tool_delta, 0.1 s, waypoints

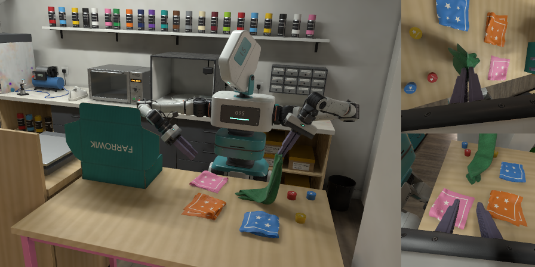R -13 584 1425, 74 65 -19, -26 1 -97, 41. L 364 502 1279, -43 90 5, -90 -43 12, 4. Base. Camera 747, 1 32 95, 100 -4 0

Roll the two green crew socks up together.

R500500500 L505442518499503494496 B500500500
